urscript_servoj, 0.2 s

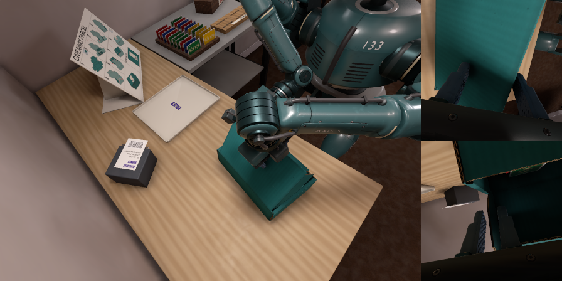R joints 132 7 -128 133 -132 85 141, 452 -69 119, 91 -11 -39, 12 99 0, 18. L joints 109 4 -98 44 120 -115 -53, 512 62 179, -34 4 -94, -93 11 34, 60. Torso joints 246. Base. Camera 746 175 617, -29 -48 -83, -74 66 -12
servoj([2.2999, 0.1225, -2.2377, 2.3164, -2.2983, 1.4893, 2.4532]) # right
rq_move(213) # right
servoj([1.9067, 0.0639, -1.7132, 0.7600, 2.0962, -2.0156, -0.9294]) # left
rq_move(115) # left
set_torso([0.246])
set_base([0.000, 0.000, 0.0000])

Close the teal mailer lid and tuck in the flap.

servoj([2.3327, 0.1988, -2.1806, 2.3578, -2.1719, 1.4149, 2.3703]) # right
rq_move(206) # right
servoj([1.9048, 0.0645, -1.7156, 0.7617, 2.0939, -2.0123, -0.9251]) # left
rq_move(117) # left
set_base([0.000, 0.000, -0.0001])
